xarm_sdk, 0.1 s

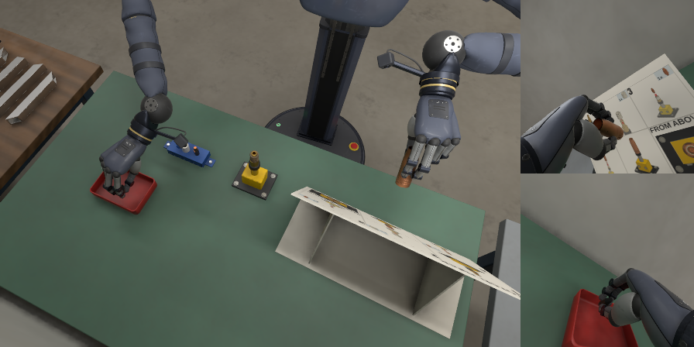R 688 -387 49, 45 -14 -88, 85 -26 47, 3, tips 16 37 124, 24 55 125, 6 54 125, -10 43 55, -22 42 51. L 520 219 244, 47 6 -88, -87 -12 -47, 20, tips 14 -28 123, 24 -63 125, 6 -62 125, -10 -43 56, -22 -42 51. Camera 909 49 830, -43 -15 -89, -33 94 0
right.set_servo_cartesian([688.5, -387.5, 49.0, 152.1, 0.0, 73.0])
right.set_gripper_position(24)
right.move_thumb(15.7, 37.0, 123.9)
right.move_index(24.1, 55.4, 125.0)
right.move_middle(5.9, 54.0, 125.1)
right.move_ring(-10.1, 43.2, 55.4)
right.move_little(-22.0, 42.0, 50.8)
left.set_servo_cartesian([519.5, 218.9, 243.6, -151.8, -0.2, -82.3])
left.set_gripper_position(176)
left.move_thumb(13.9, -27.7, 123.4)
left.move_index(23.7, -63.2, 125.3)
left.move_middle(6.0, -62.1, 124.6)
left.move_ring(-9.7, -42.7, 56.0)
left.move_little(-21.9, -41.9, 51.0)

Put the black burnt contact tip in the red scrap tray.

right.set_servo_cartesian([688.7, -387.6, 34.4, 152.0, 0.0, 73.0])
right.set_gripper_position(0)
right.move_thumb(16.7, 45.5, 121.1)
right.move_index(22.0, 48.5, 122.5)
right.move_middle(5.9, 51.9, 124.1)
right.move_ring(-10.3, 43.5, 55.2)
right.move_little(-21.6, 42.0, 50.8)
left.set_servo_cartesian([519.0, 219.2, 244.1, -151.8, -0.2, -82.3])
left.set_gripper_position(41)
left.move_thumb(16.0, -46.1, 117.9)
left.move_index(22.2, -54.2, 122.5)
left.move_middle(5.8, -54.2, 121.2)
left.move_ring(-10.2, -42.3, 56.1)
left.move_little(-21.3, -41.1, 51.7)
